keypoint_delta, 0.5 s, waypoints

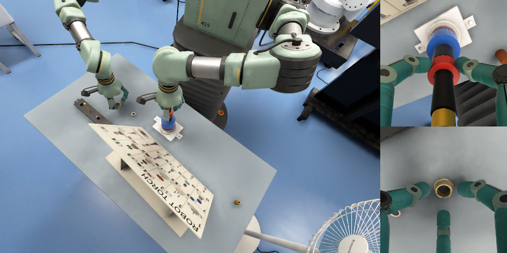R -246 706 434, 0 100 0, -2 0 100, 38, tips 0 -27 146, 23 14 147, -24 14 146. L -12 586 334, 1 100 0, -81 1 59, 31, tips 0 23 146, 20 -12 146, -21 -11 146. Base. Camera 744, 11 90 42, 99 -12 0

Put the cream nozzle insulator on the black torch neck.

R501499500499500495499500504t500500500i501500500m500500500 L500499500520500500479501500t500482492i481514489m523510488 B500500500
